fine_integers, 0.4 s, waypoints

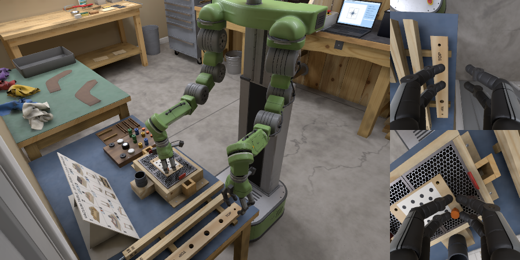R 515 -51 772, -9 7 -99, 50 86 2, 4, tips 19 -11 145, 18 9 144, -18 15 146, -18 -15 146. L 479 330 820, 0 0 -100, 0 100 0, 36, tips 18 26 146, 18 -26 146, -18 -25 147, -18 26 147. Base. Camera 990 748 1663, -50 -63 -60, -75 66 -6
51454,-5096,77246,-7923,-29359,-656,391,1851,-1060,14489,1842,931,14389,-1843,1503,14581,-1842,-1490,14584,47886,33045,81964,-57,31410,-2,3598,1849,2603,14649,1842,-2595,14644,-1842,-2550,14697,-1842,2593,14661,0,0,0

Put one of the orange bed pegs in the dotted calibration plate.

51454,-5096,77046,-8021,-29384,-472,0,1851,-660,14289,1842,382,14143,-1842,210,14090,-1842,-201,14092,47884,33060,81953,-35,31398,-62,3576,1849,2639,14642,1842,-2605,14639,-1842,-2560,14691,-1842,2602,14656,-11,44,1
